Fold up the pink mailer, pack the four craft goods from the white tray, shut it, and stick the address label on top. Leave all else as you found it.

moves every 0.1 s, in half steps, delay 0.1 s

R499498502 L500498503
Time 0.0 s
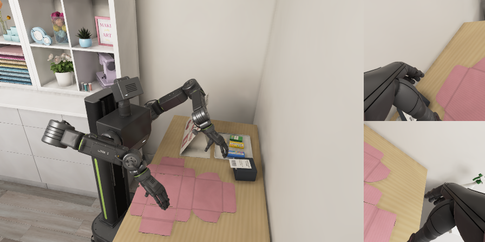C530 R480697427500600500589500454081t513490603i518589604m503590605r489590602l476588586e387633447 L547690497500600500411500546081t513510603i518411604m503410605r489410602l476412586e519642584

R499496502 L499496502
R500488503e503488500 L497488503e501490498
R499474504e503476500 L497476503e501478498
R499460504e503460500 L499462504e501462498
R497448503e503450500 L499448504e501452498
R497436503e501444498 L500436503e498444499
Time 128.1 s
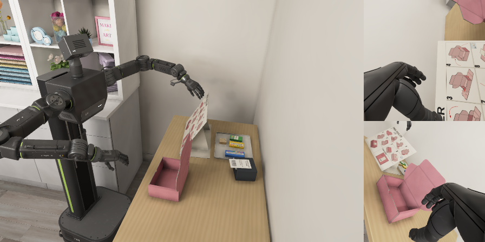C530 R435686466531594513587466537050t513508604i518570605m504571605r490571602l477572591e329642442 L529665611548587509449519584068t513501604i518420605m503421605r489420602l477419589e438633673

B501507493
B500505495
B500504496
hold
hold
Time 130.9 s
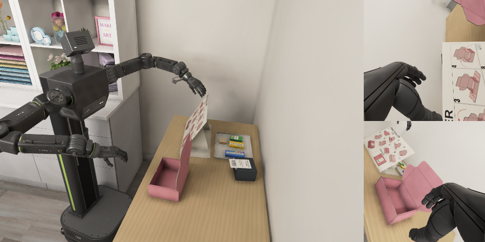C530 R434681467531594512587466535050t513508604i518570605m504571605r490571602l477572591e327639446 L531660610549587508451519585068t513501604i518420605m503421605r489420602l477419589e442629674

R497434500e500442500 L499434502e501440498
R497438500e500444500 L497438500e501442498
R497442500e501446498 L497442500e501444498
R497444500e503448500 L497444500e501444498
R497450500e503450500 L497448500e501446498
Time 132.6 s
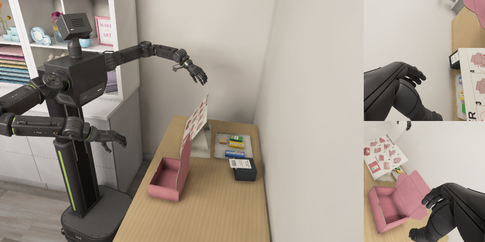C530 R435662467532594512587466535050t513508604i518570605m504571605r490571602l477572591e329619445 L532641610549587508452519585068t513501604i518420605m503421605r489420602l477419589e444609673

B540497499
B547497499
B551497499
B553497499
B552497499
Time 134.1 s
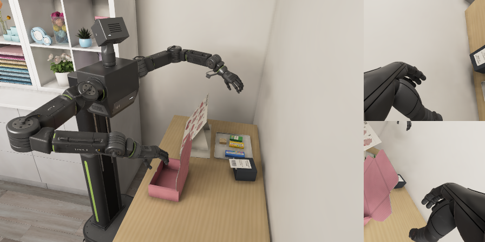C530 R479662442532594511588466533050t513508604i518570605m504571605r490571602l477572591e372618423 L580641582549587507454519587068t513501604i518420605m503421605r489420602l477419589e492610648

B497513451
B497516442
B496518434
B495520428
B495521424
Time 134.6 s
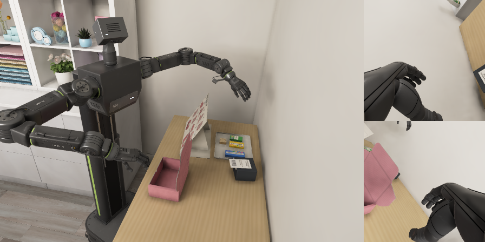C530 R459663436533594505593467515050t513508604i518570605m504571605r490571602l477572591e351619438 L585642555549587498471519594068t513501604i518420605m503421605r489420602l477419589e511609636

B495522422
B495522421
B495521422
B496520426
B496519431
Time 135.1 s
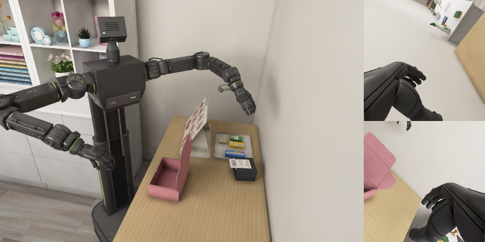C530 R427663436533594495593466488050t513508604i518570605m504571605r490571602l477572591e324619469 L582642514546587484499519598068t513501604i518420605m503421605r489420602l477419589e535609613

B496517438
B496515446
B497512455
B497509466
B498506478
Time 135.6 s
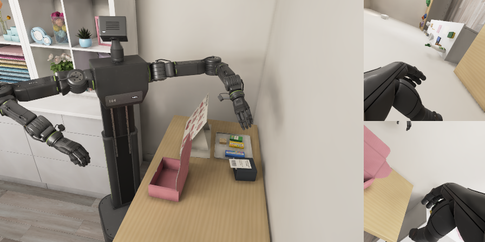C530 R404663442531594488589466468050t513508604i518570605m504571605r490571602l477572591e310619497 L572642484542587474521519596068t513501604i518420605m503421605r489420602l477419589e547609591

B499503490
hold
hold
L502514528510482519500
L507530556522464538500
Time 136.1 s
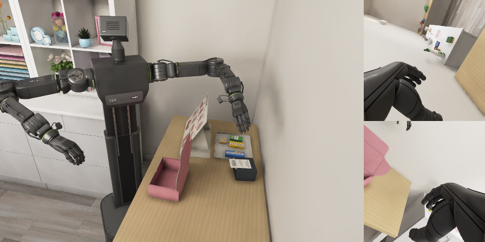C530 R400663444531594487587466464050t513508604i518570605m504571605r490571602l477572591e308619503 L569642479541587472525519595068t513501604i518420605m503421605r489420602l477419589e549609587

L513544580529448555500
L514548587531440559500
L514550587527436561500
L516548583522434557500
L515544577513428552500
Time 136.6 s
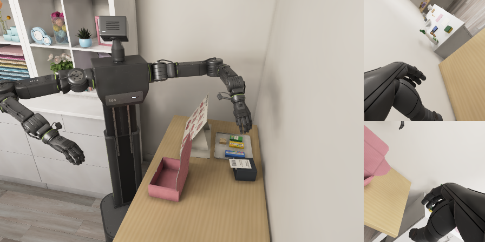C530 R400663444531594487587466464050t513508604i518570605m504571605r490571602l477572591e308619503 L570650493515599496490505599068t513501604i518420605m503421605r489420602l477419589e549611591

L515542571506424548500
L515538568499420541500
L514536563493416536500
L514534560491414532500
L512534559489412530500
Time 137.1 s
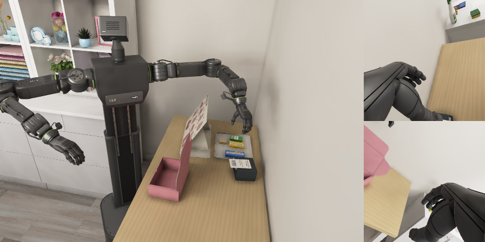C530 R400663444531594487587466464050t513508604i518570605m504571605r490571602l477572591e308619503 L573658507483599499443491581068t513501604i518420605m503421605r489420602l477419589e547615599

L512534559489412530500
L514534560489410530500
L517542560491410529500
L518550561490410526500e484518534
L521562561494408522500e487516524
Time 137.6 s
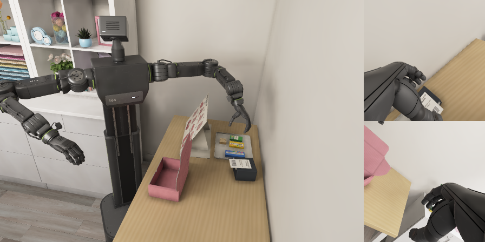C530 R400663444531594487587466464050t513508604i518570605m504571605r490571602l477572591e308619503 L575665517469592477409479536068t513501604i518420605m503421605r489420602l477419589e544618609

L525572559497408519500e492514515
L530586560502408515500
L535598560507408514500
L537606561511406512500
L538608563513408509500
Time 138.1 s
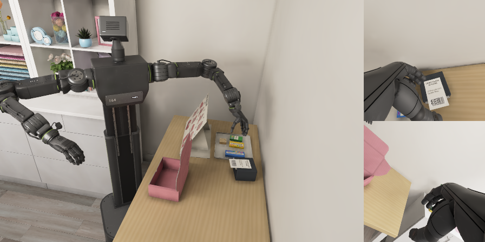C530 R400663444531594487587466464050t513508604i518570605m504571605r490571602l477572591e308619503 L581680528477588459409466478068t513501604i518420605m503421605r489420602l477419589e543620612

L537606564518410507500
L533604569523416507500
L526598573527424508500
L522590578535430509500
L516584583539438510500
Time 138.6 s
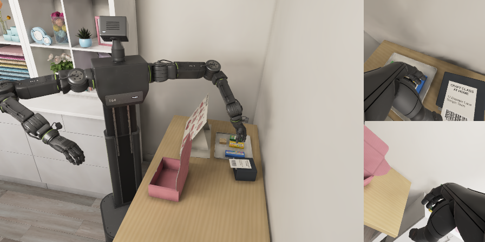C530 R400663444531594487587467464050t513508604i518570605m504571605r490571602l477572591e308619503 L589702541496592462440467427068t513501604i518420605m503421605r489420602l477419589e547619601

L512580587545444513500
L509576590549450514500
L506570587546454514500
L503550564535468509500
hold
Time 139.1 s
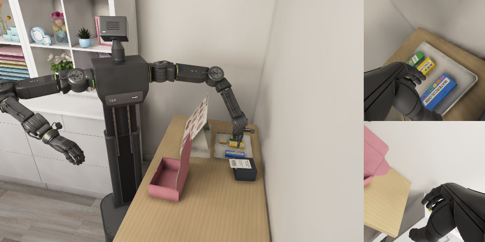C530 R400663444531594487587467464050t513508604i518570605m504571605r490571602l477572591e308619503 L592718559497599490475489404068t513501604i518420605m503421605r489420602l477419589e549624584

L498510514509492502500
hold
hold
L499498502
L500502503t500498500i500502500m500502500r500502500l500502501
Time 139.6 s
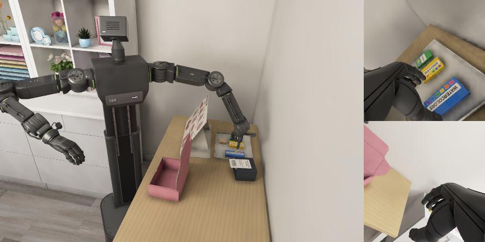C530 R400663444531594487587466464050t513508604i518570605m504571605r490571602l477572591e308619503 L592722563495600498484497401068t513501604i518420605m503421605r489420602l477419589e549627579

L501524508
L499550513500498500500
L500566516
L498572514500498500500
L499568513
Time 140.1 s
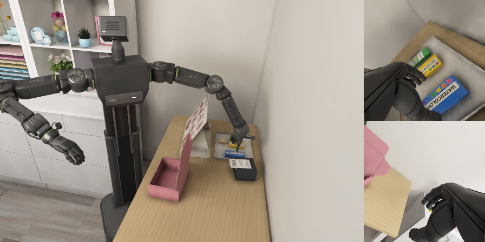C530 R400663444531594487587466464050t513508604i518570605m504571605r490571602l477572591e308619503 L592730565495600498485497401064t513499604i518422605m503422605r489422602l477421590e548631576

L499560510
L499552507
L499544504
L499530502
hold
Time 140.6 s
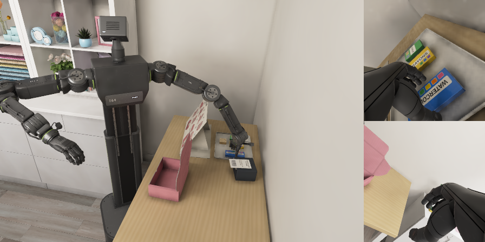C530 R400663444531594487587467464050t513508604i518570605m504571605r490571602l477572591e308619503 L592741566495600498485498401064t513499604i518422605m503422605r489422602l477421590e545642570

hold
Lt500495500i500503500m500503500r500502500l500502501
Lt500493500i500505500m500505500r500504500l500504501
L499498502500498500500m500505500r500504500l500504501
Lt500494500i500505500m500505500r500504500l500505501
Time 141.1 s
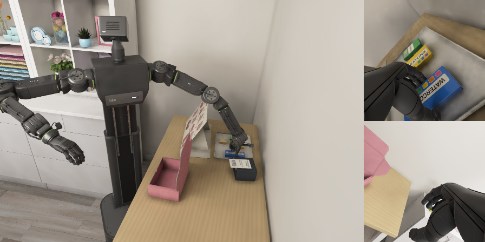C530 R400663444531594487587466464050t513508604i518570605m504571605r490571602l477572591e308619503 L592742566495600498485497401056t513495604i518426605m503426605r489425602l477424591e543645569

Lt500494500i500505500m500505500r500505500l500506500
Li500505500m500505500
Lt500499500i499500500m500500501r500505500l499504500
Lt500493500i500502500m500501500r500505500
Lt500487499i500505499m500502499r500502500
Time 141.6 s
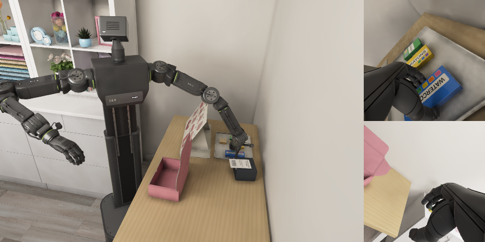C530 R400663444531594487587466464050t513508604i518570605m504571605r490571602l477572591e308619503 L592742566495600498486498401050t513492604i517429605m503429606r489430602l477431592e543645569

Lt501482498i500508499m500504499l500501500
hold
Lt500483498i500509500m500505500l500502500
Lt500484498
hold
Lm500505499
L499500502
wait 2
L499468502
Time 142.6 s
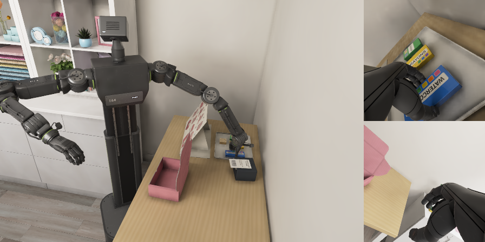C530 R400663444531594487587466464050t513508604i518570605m504571605r490571602l477572591e308619503 L592742566495600498486498401047t513490604i518430605m503430605r489430603l477434592e543645569

L499434502
L498398496497504497500
L495378485490510496500
L493374457474526490500t499484498
L491376428459540486500
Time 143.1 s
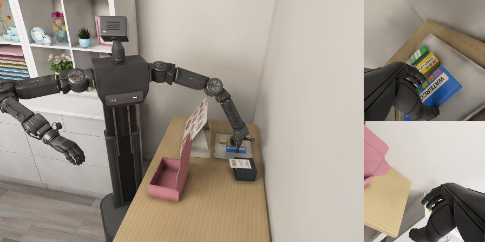C530 R400663444531594487587467464050t513508604i518570605m504571605r490571602l477572591e308619503 L592730565496600497484496401047t513490604i518430605m503430605r489430603l477434592e548632577

L487382406448554484500
L484386396445564484500
L479386399449572485500
L474386405458578487500
L467384416468582488500
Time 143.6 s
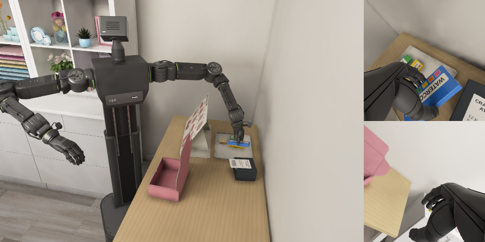C530 R400663444531594487587466464050t513508604i518570605m504571605r490571602l477572591e308619503 L590707548498595468450471418047t513490604i518430605m503430605r489430603l477434592e547620599

L462384425477588490500
L459384432482590490500
L454386434485592490500
L446390434488590489500
L433396434488590489500e490504518
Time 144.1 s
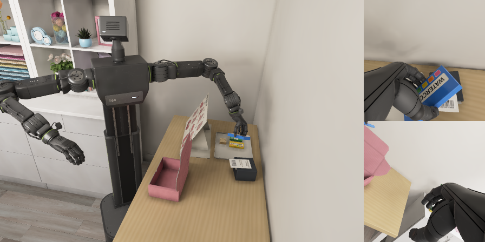C530 R400663444531594487587467464050t513508604i518570605m504571605r490571602l477572591e308619503 L582685532482589458413466465047t512490604i518430605m503430605r489429603l477434592e543618611

L415404433489588491500
L398412435491588492500
L377422435492586493500
L361432434495584493500
L347438432495582493500
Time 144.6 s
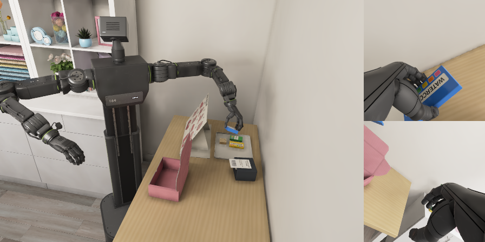C530 R400663444531594487587467464050t513508604i518570605m504571605r490571602l477572591e308619503 L565666519465588469407471523047t512490604i518430605m503430605r489429603l477434592e543618613

L338442433495582493500
L335444433495582493500
L332446433498582493500e524474418
L332448433498580493500e523466403
L333454436495580493500e521460391
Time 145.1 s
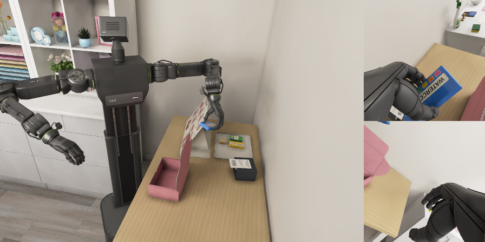C530 R400663444531594487587467464050t513508604i518570605m504571605r490571602l477572591e308619503 L535655506458590488432477569047t512490604i518430605m503430605r489429603l477434592e546616603

L339470444493578496500e516464397
L344492454489576498500
L353522465483570501500
L361552477478566507500
L373586490474562512500
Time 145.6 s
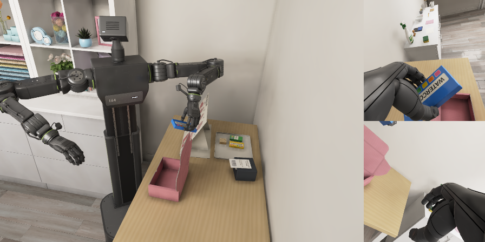C530 R400663444531594487587467464050t513508604i518570605m504571605r490571602l477572591e308619503 L504650495461592505475484596047t512490604i518430605m503430605r489429603l477434592e549610584

L384612502468560515500
L402632515468552512500
L421642527471546506500e500554473
L448648542478536494500
L474650551484526478500
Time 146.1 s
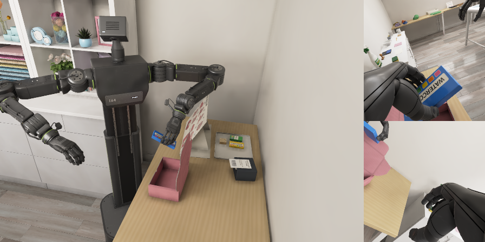C530 R400663444531594487587467464050t513508604i518570605m504571605r490571602l477572591e308619503 L482671495457590504514503599047t512490604i518430605m503430605r489429603l477434592e550618575

L506650563490516462500
L530646572497506449500
L551644576499498441500
L557638574500494436500
L549628559499494449500
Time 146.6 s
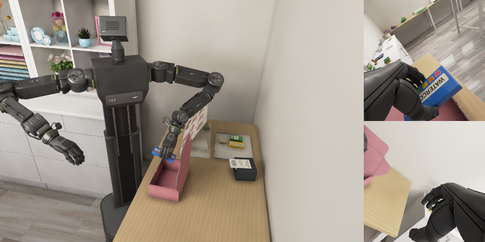C530 R400663444531594487587466464050t513508604i518570605m504571605r490571602l477572591e308619503 L484700506481598502527504596047t512490604i518430605m503430605r489429603l477434592e548630577

L534610540499494465500e487550494
L517576523e489536491
hold
L503516505500500494500t501484498m500504500
hold
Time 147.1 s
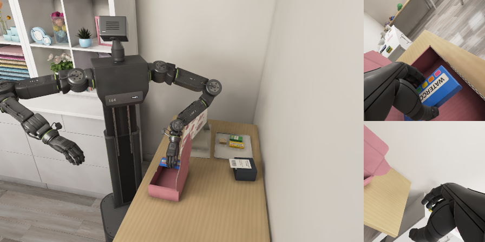C530 R400663444531594487587466464050t513508604i518570605m504571605r490571602l477572591e308619503 L491720514504600501523498597047t512490604i518430605m503430605r489429603l477434592e546639577

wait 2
L499498502
hold
L500514503
L502542504
L502566504
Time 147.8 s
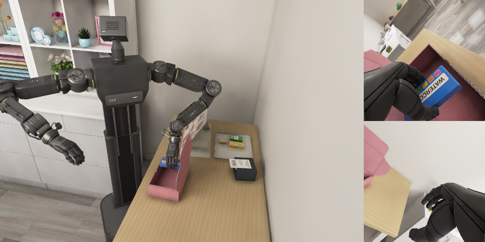C530 R400663444531594487587466464050t513508604i518570605m504571605r490571602l477572591e308619503 L491721514505600501524498597048t513490604i518430605m503429606r489429603l477434592e546639577

L505582504
L505580504500502500500
L503572505
L502560504
L499550504
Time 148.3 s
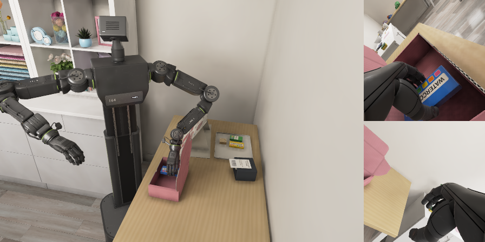C530 R400663444531594487587466464050t513508604i518570605m504571605r490571602l477572591e308619503 L492735514505600501524497597048t513490604i518430605m503429606r489429603l477434592e543647575

L500536503t500492500i500504500m500502500r500501500
L500522503t499500500i500501500m500501500r500501500
Lt500501500i500499500m500499500r500499500l500499500
Lt500501500i500498500m500498500r500498500l500498500
Lt500501500i500497500m500497500r500497500l500497500
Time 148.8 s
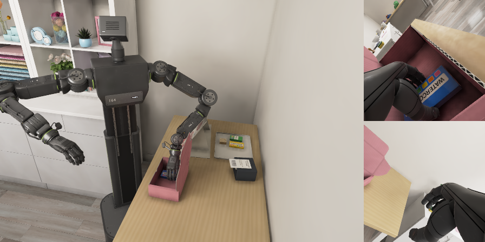C530 R400663444531594487587466464050t513508604i518570605m504571605r490571602l477572591e308619503 L492742514505600501525498597050t512492605i518429605m503429606r489429603l477434592e541651574

Lt500502500i500497500m500497500r500496500l500496500
Lt500507500i500494500m500494500r500493500l500492499
Li500496500m500496500r500495500l500492499
hold
Ll501498500
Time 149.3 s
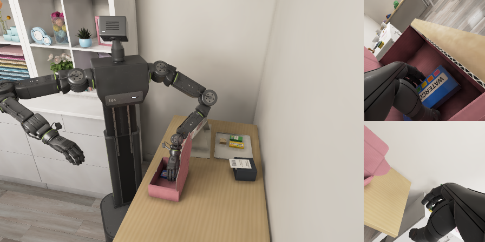C530 R400663444531594487587466464050t513508604i518570605m504571605r490571602l477572591e308619503 L492743514505600501525498597061t512497605i518423606m503423606r489422603l477425591e541651574

Ll500499500
Ll500498499
hold
hold
hold
